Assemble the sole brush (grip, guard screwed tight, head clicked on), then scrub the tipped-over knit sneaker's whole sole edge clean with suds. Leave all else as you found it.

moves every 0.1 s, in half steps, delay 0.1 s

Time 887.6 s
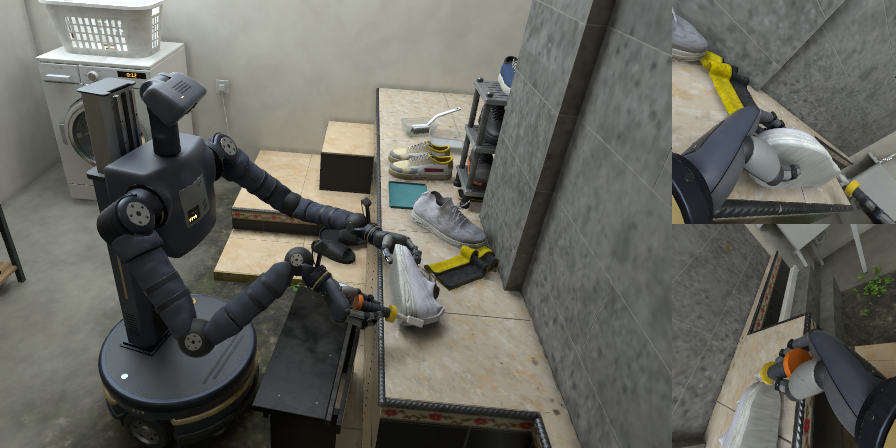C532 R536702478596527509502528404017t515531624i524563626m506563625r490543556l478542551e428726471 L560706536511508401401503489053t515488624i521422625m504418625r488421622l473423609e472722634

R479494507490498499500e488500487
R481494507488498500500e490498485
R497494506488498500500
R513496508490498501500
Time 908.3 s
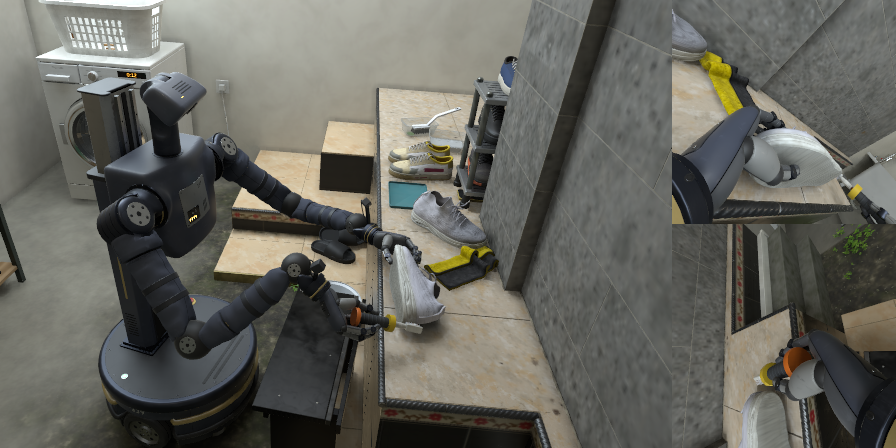C532 R535703470596522514499557418018t515530624i524563625m506563625r490543556l478542551e427726469 L560706536511508401401503489053t514488624i521422625m504418625r488421622l473423609e472722634

R503488504453496498500t502507498e493490481
R503490506455496498500t502511497i498491497m500496498e494492483
R503490506455494498500t502514496i498490497m500495498e494492483
R504490503455494498500e494492483
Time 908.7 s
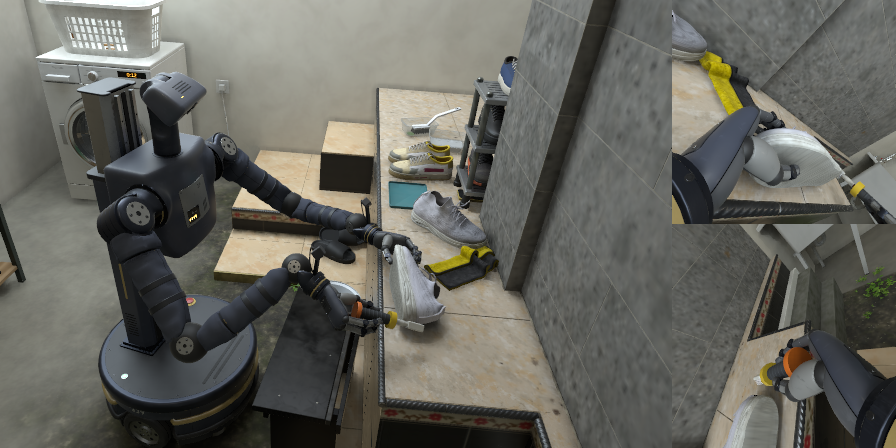C532 R535701470596525509502526403017t515530624i524563625m506562625r490543556l478542551e425724464 L560706536511508401401503489053t514488624i521422625m504418625r488421622l473423609e472722634

R503492504459496497500t502515496i498489497m500495498e494492485
R503494504471498498500t503515496e496494488
R501496504482498498500i498490497
R500498502t503514496
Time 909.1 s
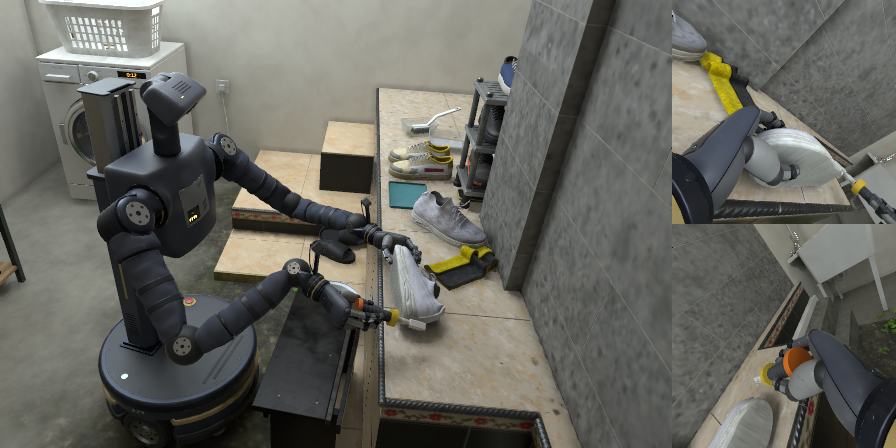C532 R536699471597525505505500400017t515530624i524563625m506562625r490543556l478542551e424722461 L560706536511508401401503489053t514488624i521422625m504418625r488421622l473423609e472722634

R500498500498500500500t502512497i498491497m500496499
Rt502511497
Rt502510497i499492497m500497499
hold
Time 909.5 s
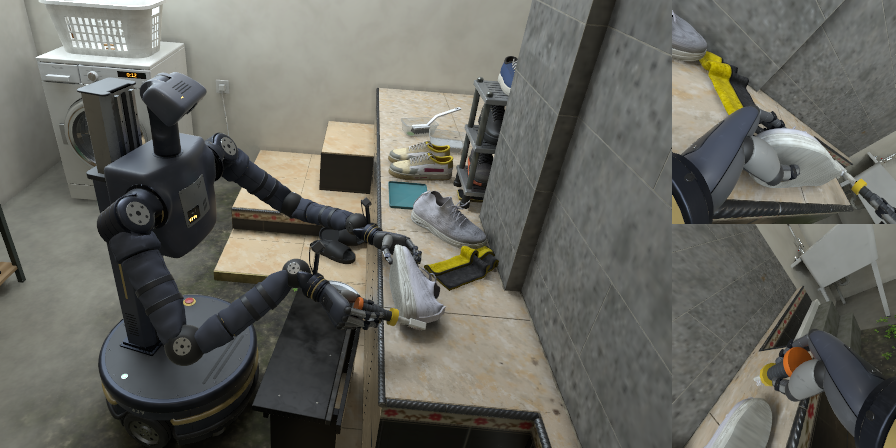C532 R536699471597525504505497400017t515530624i524563625m506562625r490543556l478542551e424722461 L560706536511508401401503489053t514488624i521422625m504418625r488421622l473423609e472722634

Rt502509498
Rt502511497
Rt503513496i498491497m500496498
R499502504504498497500t503514496
R495504509509496495500
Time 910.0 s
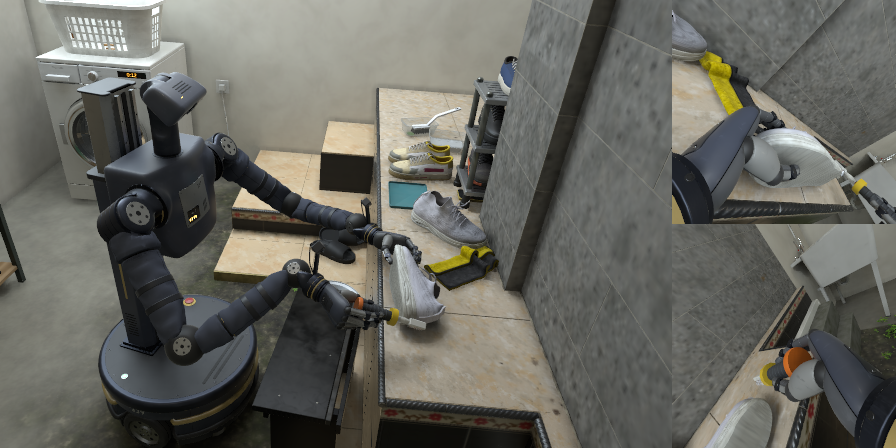C532 R536699471597525505506497400017t515530624i524563625m506562625r490543556l478542551e424722461 L560706536511508401401503489053t514488624i521422625m504418625r488421622l473423609e472722634

R494508515517494492500t503514496i498490497m500495499
R492510519521492489500t503515496 Lt501464492
R491510521523490489500
R490508519523490489500t502514496
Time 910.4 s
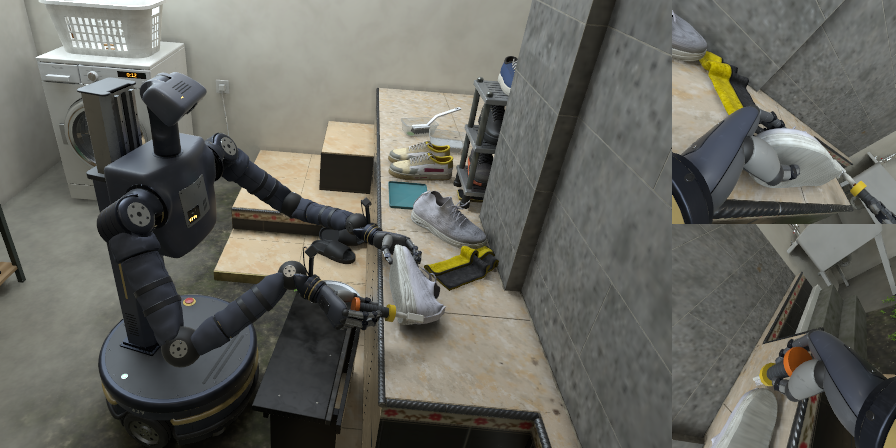C532 R534700475598518513511510401017t516530624i524563625m506562625r490543556l478542551e421725462 L560706536511508401401503489053t515488624i521422625m504418625r488421622l473423609e472722634

R492508517519492489500t502513496m500496498e484512504
R496506515511494492500t501511497i498491497e490506501
R498498516490496497500t501510498m500497499e498500498
R499490522469498498500t501509498e501494494
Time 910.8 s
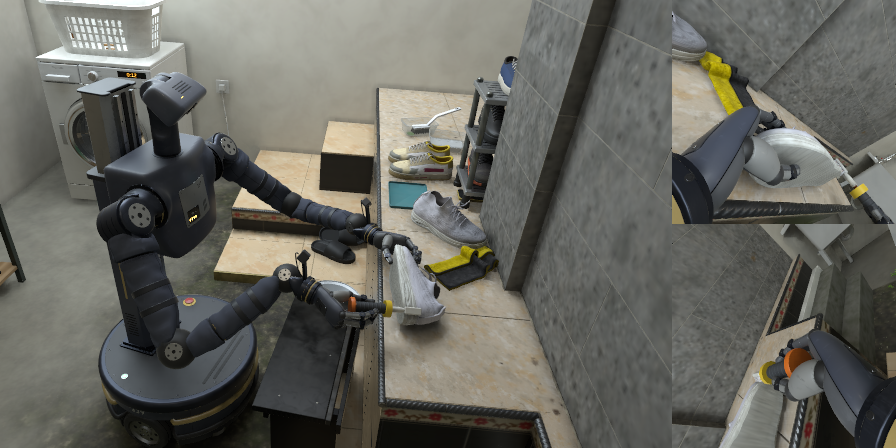C532 R533701478598510518516519403017t516531624i524564626m507563625r490543556l478542551e418728463 L560706536511508401401503489053t515488625i521422625m504418625r488421622l473423609e472722634

R498484531451496498500t501510497e505490489
R499482536441496500500t500509497i499490497e506488487
R500484542439498500500e511488491
R499488551446498501500e512488496
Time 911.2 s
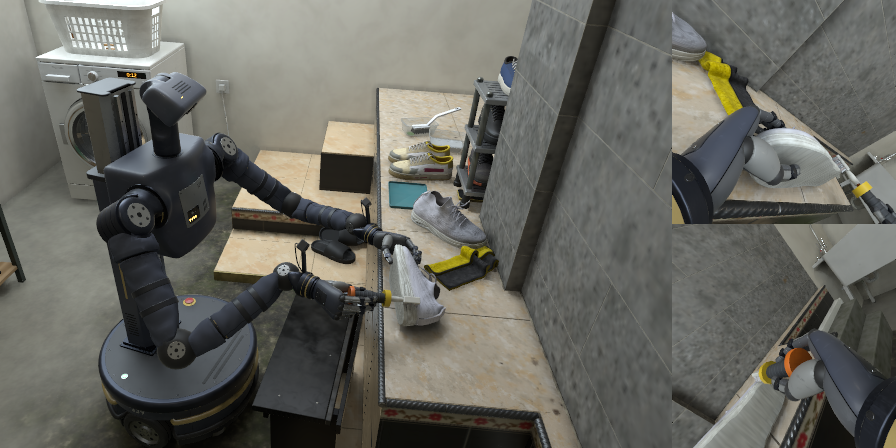C532 R532698485598514515518482403018t517531624i524564625m507563625r490543556l478542551e419726462 L560706536511508401401504489053t515488625i521422625m504418625r488421622l473423609e472722634

R497492555462496501500t500511497i498489497m499495498
R497494555482496500500
R497496553508498501500
R497494553529500502500m500495498
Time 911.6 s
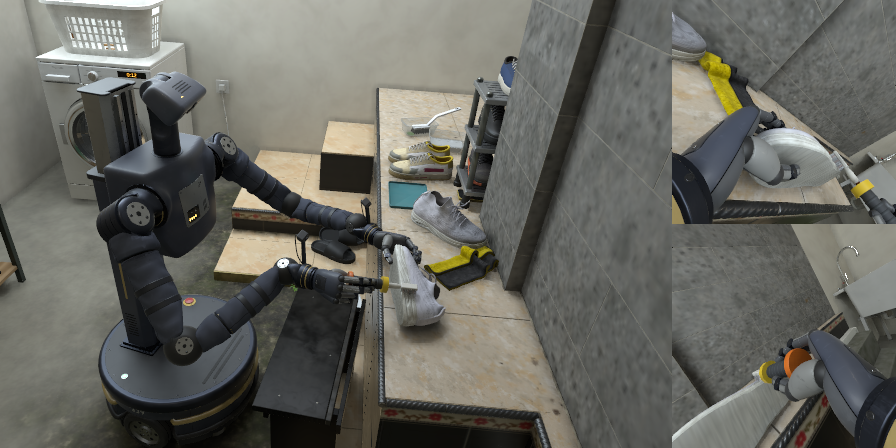C532 R532696496598517513518461410017t516531624i525564626m506562625r490543556l478542551e422725463 L560706536511508401401504489053t515488625i521422625m504418625r488421622l473423609e472722633

R497492553533500504500e527514551
R497490551527500503500e526508545
R499488553512494500500e518502530
R499488551496486499500e509496509
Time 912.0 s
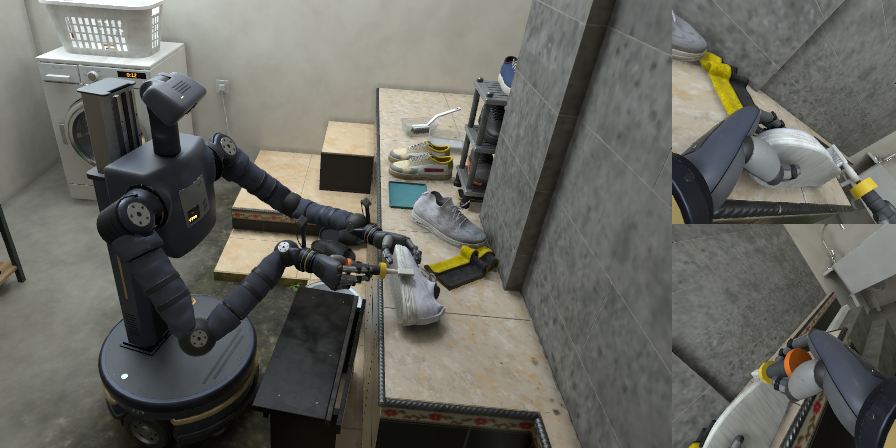C532 R531694508598514516518480404017t516531624i525564626m506562625r490543556l478542551e427729474 L560706536511508401401503489053t515488625i521422625m504418625r488421622l473423609e472722633

R498486547479478497500e502490482
R498486549467470494500e499482464
R502486546457470496500e504472453
R506486546449470499500
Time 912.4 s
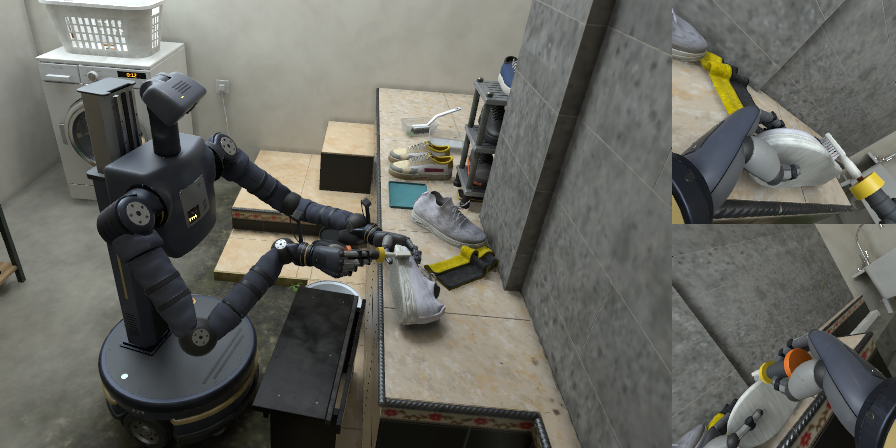C532 R530690519594514530533462414017t516531624i525564626m506562625r490543556l478542551e428727472 L560706536511508401401503489053t515488625i521422625m504418625r488421622l473423609e472722634

R510484545448472501500
R510486543448474505500
R509490537456478506500t500510497m500497499e524448467
R508494529468484504500e519456475
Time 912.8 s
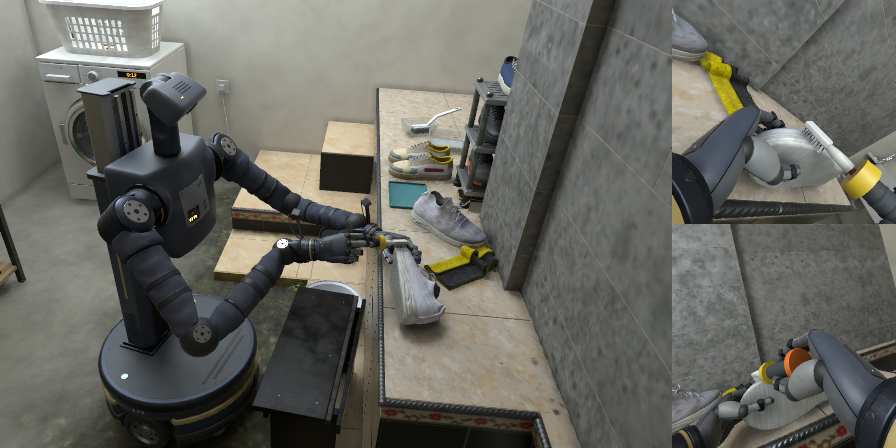C532 R532688529587528540548434442017t516531624i525563626m506562625r490543556l478542551e432718464 L560706536511508401401503489053t515488625i521422625m504418625r488421622l473423609e472722634

R503500504494496501500i497490497
R495504478520510499500
R489508461540518499500i498491497
R490512455548524498500m500498499e476548531
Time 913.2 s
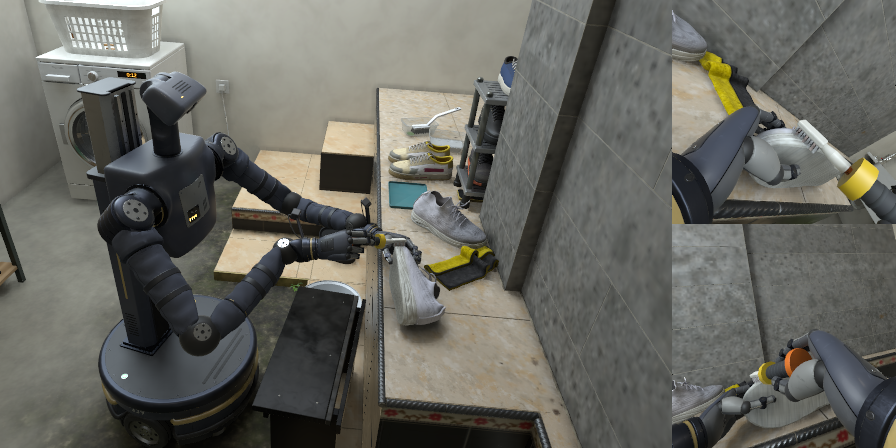C532 R532688529587527540547435441017t516530624i524563625m506561625r490543556l478542551e433715462 L560706536511508401401504489053t515488625i521422625m504418625r488421622l473423609e472722634

R492516453553528501500e483546539
R494516452553530503500e488540544
R496516454545530506500
R500516454537530507500t499511497i498489497m500497499
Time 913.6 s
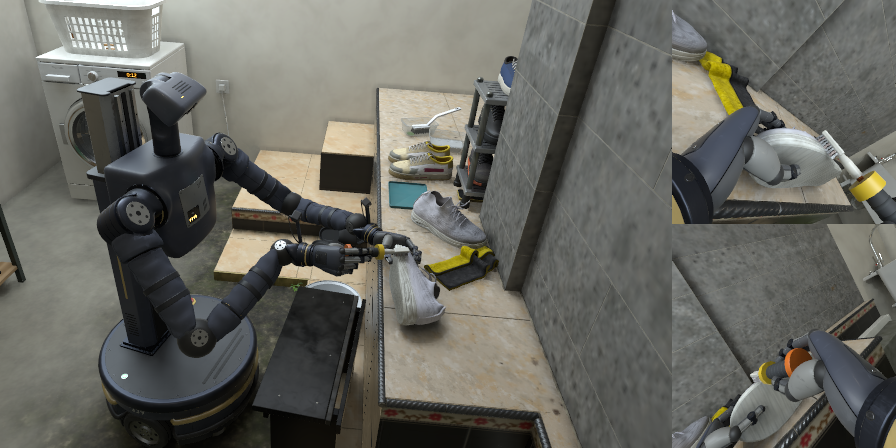C532 R530691518595514529533464412017t516530624i524564625m506562625r490543556l478542551e428725470 L560706536511508401401503489053t515488625i521422625m504418625r488421622l473423609e472722634

R502516453527526507500t500512497
R504516453513518506500
R504516451497508504500e491496475
R503514449480502503500t500511497i498490497e484488452
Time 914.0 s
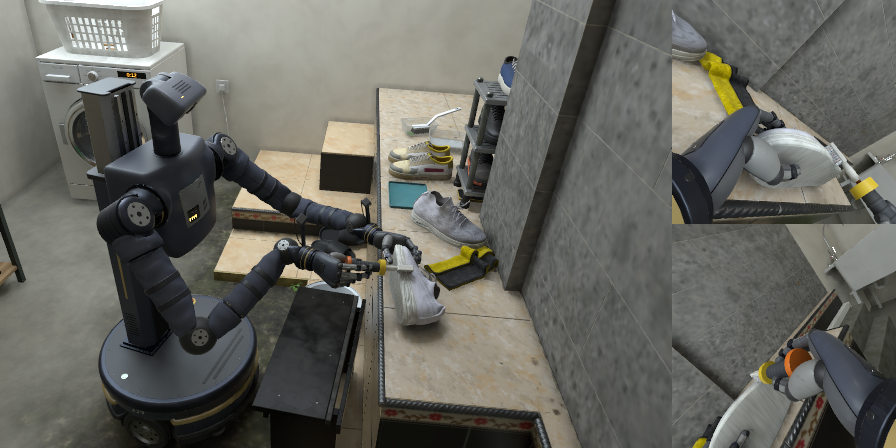C532 R531694507598514516519480404017t516531624i525564626m506562625r490543556l478542551e427729476 L560706536511508401401503489053t515488625i521422625m504418625r488421622l473423609e472722634

R505510447468500502500t499510497e479482444
R505508447466500500500t497510497i498491497m500499499e477480445
R503508445482500500500t497509498m500499499
R503508443504500501500
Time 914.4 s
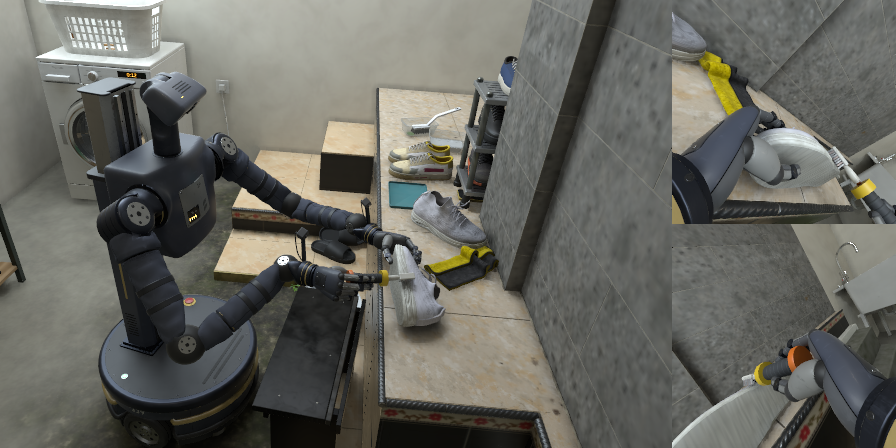C532 R532696495598517513519460410016t515530624i525564626m506560624r490543556l478542551e423726465 L560706536511508401401503489053t516488625i521422625m504418625r488421622l473423609e472722633

R503508449531500502500t501509498m500498499
R504510453543502502500
R502506471531502502500m500499500e498502500
R501502492512502502500t500508498e502498498
